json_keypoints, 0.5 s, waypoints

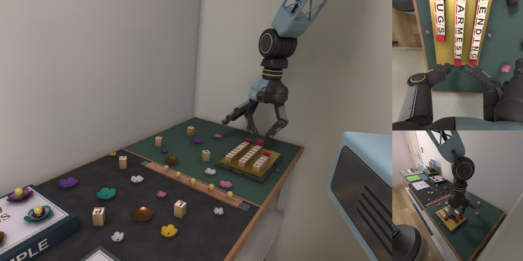R 709 210 87, 0 0 -100, 47 88 0, 24, tips 0 -25 175, 30 124 157, 0 22 178, -30 123 159. Base. Camera -102 374 394, 93 6 -37, 9 -99 6
{"arm": {"points": [708.8, 209.8, 206.7, 698.4, 190.1, 86.7, 719.3, 229.1, 86.7], "thumb": [0.0, -25.1, 175.5], "index": [30.3, 124.1, 157.1], "middle": [0.0, 22.4, 178.2], "ring": [-30.3, 123.0, 158.6]}, "base": [0.0, 0.0, 0.000]}

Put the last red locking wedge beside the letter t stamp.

{"arm": {"points": [709.3, 210.8, 199.1, 702.8, 198.3, 79.1, 715.9, 222.9, 79.1], "thumb": [0.0, -16.6, 175.9], "index": [30.3, 124.5, 156.7], "middle": [0.0, 12.8, 178.2], "ring": [-30.3, 125.1, 156.6]}, "base": [-0.1, 0.0, 0.000]}
